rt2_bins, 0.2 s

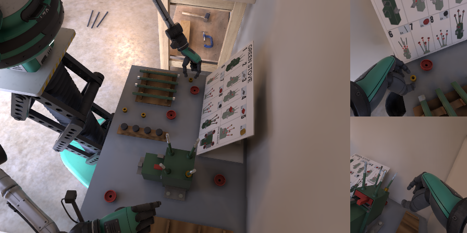R 443 -367 230, 59 49 -64, 68 14 72, 20, tips 15 23 124, 15 71 125, 7 43 74, -10 40 66, -21 39 60. L 484 277 30, 0 -40 -92, -100 1 0, 18, tips 15 -24 124, 15 -70 125, 6 -43 74, -10 -40 66, -21 -39 59. Base. Camera 511 -445 883, -7 49 -87, 99 17 2

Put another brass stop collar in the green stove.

0 128 128 128 128 128 128 202 128 128 128 128 128 128 128 128 128 128 128 128 128 128 128 128 127 124 128 128 128 207 128 128 128 128 128 128 128 128 128 128 128 128 128 128 128 128 128 128
